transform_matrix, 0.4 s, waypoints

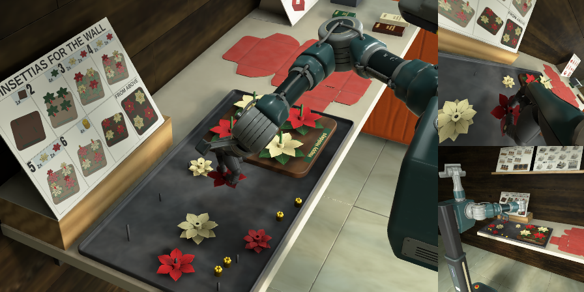R 501 -105 106, 0 -1 -100, 76 -65 0, 5, tips 18 32 107, 18 60 108, 7 45 62, -10 43 56, -22 42 51. Base. Camera 32 806 955, 38 -71 -60, -88 -47 -1
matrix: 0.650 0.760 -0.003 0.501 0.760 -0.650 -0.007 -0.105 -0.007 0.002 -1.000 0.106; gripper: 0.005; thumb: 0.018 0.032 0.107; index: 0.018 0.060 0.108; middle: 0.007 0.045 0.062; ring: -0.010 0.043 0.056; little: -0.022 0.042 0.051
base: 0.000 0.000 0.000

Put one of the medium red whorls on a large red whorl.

matrix: 0.749 0.663 -0.003 0.490 0.663 -0.749 -0.006 -0.262 -0.006 0.003 -1.000 0.107; gripper: 0.000; thumb: 0.019 0.039 0.103; index: 0.019 0.052 0.104; ring: -0.011 0.043 0.056
